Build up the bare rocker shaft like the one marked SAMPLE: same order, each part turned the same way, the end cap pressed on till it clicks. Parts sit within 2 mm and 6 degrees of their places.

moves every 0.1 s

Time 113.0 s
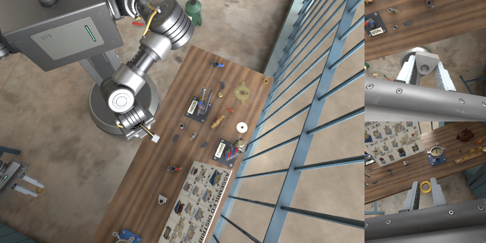C575 R384723243565564459446500416023e282667297 L469726297500600500420500441040e498644351

B500500536
R503499501 L503500502 B500500549
R504499501 B500500560
L502500501 B500500568
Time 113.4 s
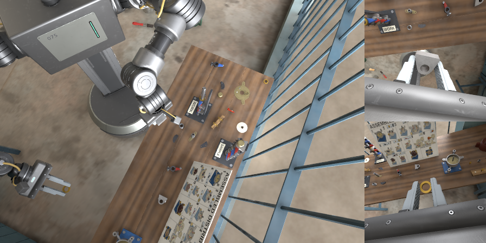C575 R410722244570565469460500408023e299667283 L486726311500600500430500429040e506644367

B500500573
L500500501500499500500 B500500575
B500500572
B501500566
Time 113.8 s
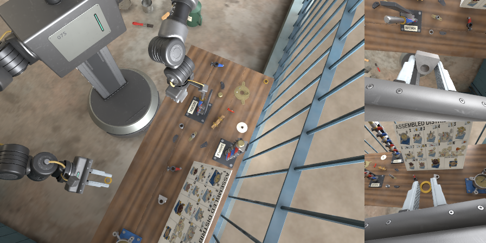C575 R446722253575565485481500402023e329666267 L506726335500600500447500415040e513644393

B501500557
L499499499 B500500545
R498500499 B500500533
B500500517
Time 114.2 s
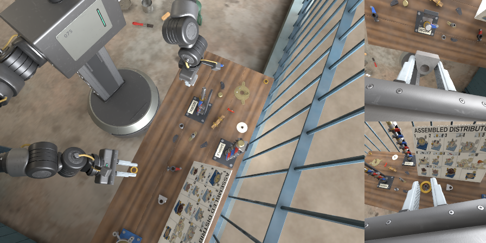C575 R465722261576565494493500400023e350666260 L514726350500600500458500409040e514644411

R497500499 L498499499
L498500498500501500500
hold
hold
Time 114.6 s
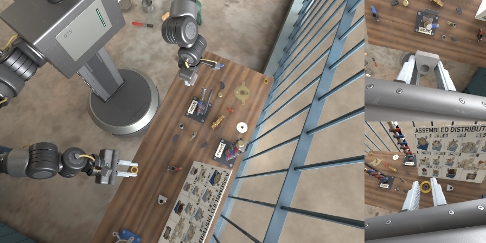C575 R465723261576565495493500400023e351667259 L513726349500600500458500409040e514644411

hold
hold
R500499500
hold
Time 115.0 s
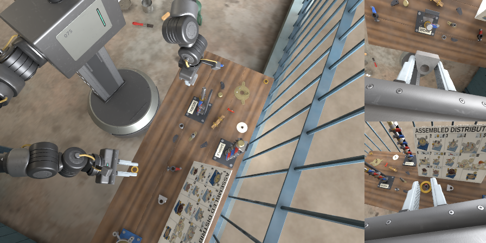C575 R465722261576565495493500400023e351667260 L514726350500600500458500409040e514644411

L500499500
hold
L506503498500500500507
L515509495
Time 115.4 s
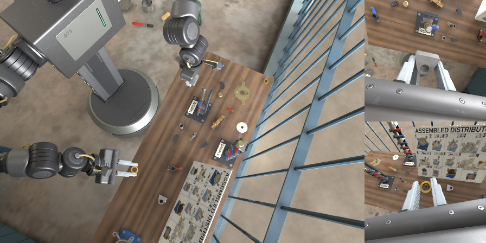C575 R465722261576565494493500400023e350667260 L515727349500600500458500409041e514644411

L524514491
L529517489500499500500
L527516490
L522512492
